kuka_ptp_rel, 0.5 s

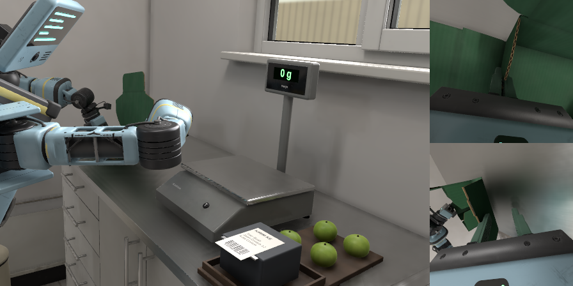R joints 127 54 -93 110 -62 55 -124, 501 -132 86, 9 67 -74, -10 -73 -67, 43. L joints 134 56 -108 111 -96 59 -128, 560 242 24, 38 -20 -90, -13 -98 17, 3. Torso joints 382. Base. Camera -225 -1211 464, 67 70 -25, 73 -68 5

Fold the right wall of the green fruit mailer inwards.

R: PTP_REL {A1 -3.55, A2 -7.06, A3 -0.05, A4 -1.27, A5 -1.61, A6 -10.63, A7 2.53}
R: GRIP(43.8)
L: PTP_REL {A1 1.04, A2 -2.14, A3 -1.00, A4 0.74, A5 -3.29, A6 3.01, A7 2.81}
L: GRIP(0.0)
SET_torso({t1 0.8})
